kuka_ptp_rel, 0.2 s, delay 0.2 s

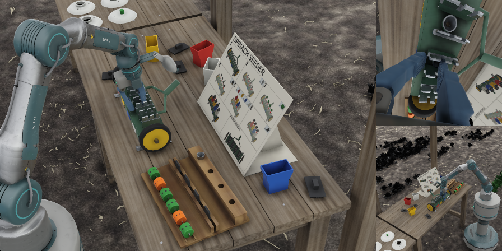R joints -20 31 95 -7 48 137, 601 184 94, 13 -5 -99, 91 -38 14, 30. Torso joints 115. Base. Camera -196 -1028 1196, 49 59 -64, 74 -67 -5

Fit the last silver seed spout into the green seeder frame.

PTP_REL {A1 0.22, A2 -1.71, A3 -1.41, A4 0.33, A5 3.08, A6 -0.72}
GRIP(34.5)
